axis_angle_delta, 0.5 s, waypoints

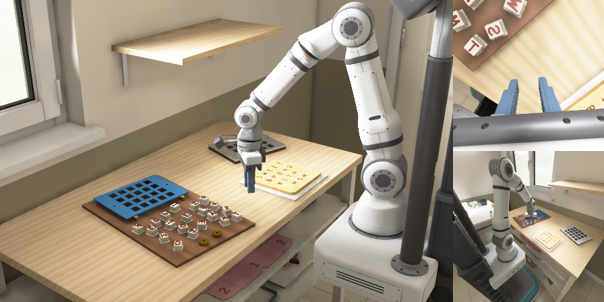R 420 103 73, -1 -2 -100, 71 -70 1, 29. Base. Camera -370 1370 834, 52 -76 -40, -82 -57 0

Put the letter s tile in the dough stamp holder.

position: 2.5 8.2 -2.2; rotation: 0.05 -0.02 1.00 13.1
base: 0.0 0.0 0.0
